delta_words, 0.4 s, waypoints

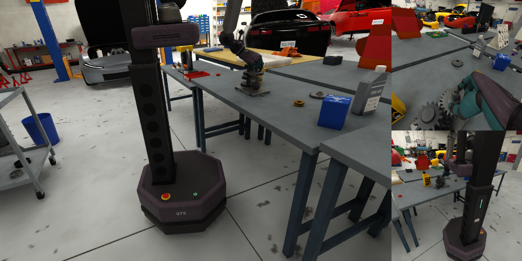R 312 255 1145, 32 87 38, 80 -2 -60, 14, tips 16 27 124, 15 68 125, 7 45 63, -10 43 56, -22 42 51. Base. Camera 1059, -3 47 88, 100 7 0

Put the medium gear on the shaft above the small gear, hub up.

R down 10 near 1 close 14t502522493i503477492m500500500r500500500l501499500 B500500500
